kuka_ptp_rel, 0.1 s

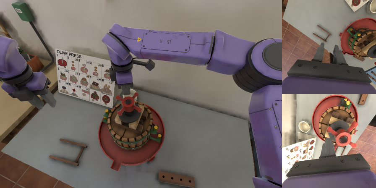R joints 113 7 79 84 81 104 122, 460 58 344, 0 -1 -100, -99 -17 0, 0. L joints 79 81 121 124 48 138 1, 390 331 362, 0 0 -100, 17 -98 0, 32. Torso joints 795. Base. Head 0 52. Camera 125 1 754, 62 0 -79, 0 -100 0

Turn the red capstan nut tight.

R: PTP_REL {A1 -0.04, A2 1.12, A3 -0.15, A4 1.13, A5 -0.14, A6 -0.25, A7 0.09}
R: GRIP(0.2)
L: PTP_REL {A1 0.00, A2 0.03, A3 0.02, A4 0.05, A5 0.03, A6 -0.01, A7 0.03}
